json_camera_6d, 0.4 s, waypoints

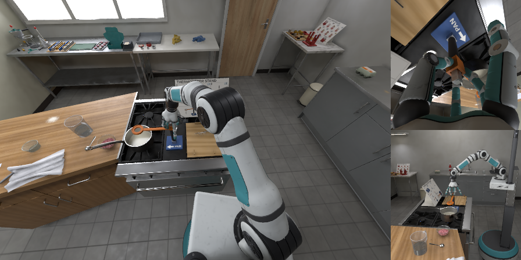R -157 -26 896, -17 61 77, -98 -5 -18, 25, tips 0 -21 145, 90 -29 145, 12 17 146, -11 17 145, -89 -29 145. Base. Head 8 52. Camera 908, 0 -61 -79
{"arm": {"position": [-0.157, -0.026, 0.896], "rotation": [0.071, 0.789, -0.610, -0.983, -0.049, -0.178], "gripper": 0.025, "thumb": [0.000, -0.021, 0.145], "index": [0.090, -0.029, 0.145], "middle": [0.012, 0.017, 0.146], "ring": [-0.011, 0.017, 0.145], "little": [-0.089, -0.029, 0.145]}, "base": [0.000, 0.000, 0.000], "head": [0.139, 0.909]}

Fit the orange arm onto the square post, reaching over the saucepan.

{"arm": {"position": [-0.157, -0.025, 0.896], "rotation": [0.071, 0.788, -0.611, -0.982, -0.051, -0.181], "gripper": 0.131, "thumb": [0.000, -0.081, 0.150], "index": [0.085, -0.028, 0.146], "middle": [0.051, 0.069, 0.148], "ring": [-0.051, 0.069, 0.148], "little": [-0.086, -0.028, 0.147]}, "base": [0.000, 0.000, 0.000], "head": [0.136, 0.909]}
